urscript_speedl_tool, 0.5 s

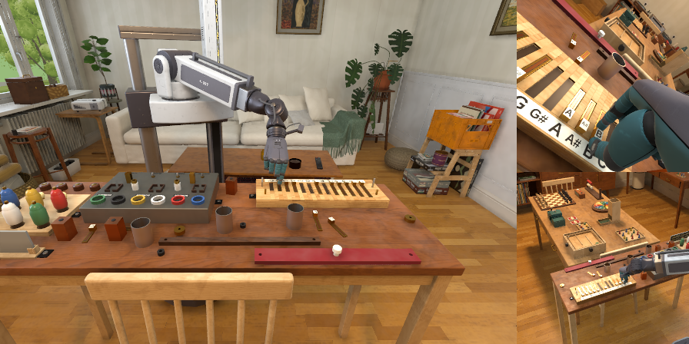R 74 380 730, -3 100 -3, 1 -3 -100, 0, tips 16 36 122, 16 63 122, 7 33 70, -8 28 64, -17 31 56. Base. Camera 426, 1 44 90, 100 -2 0

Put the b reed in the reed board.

speedl(in_tool([0.000, 0.000, 0.000, 0.00, 0.00, 0.00]), a=5)
rq_move(226)
set_thumb([-0.001, -0.024, -0.001])
set_index([0.000, 0.016, 0.000])
set_middle([0.000, 0.002, 0.008])
set_ring([0.001, 0.000, 0.010])
set_little([-0.001, 0.000, 0.009])
set_base([0.000, 0.000, 0.000])
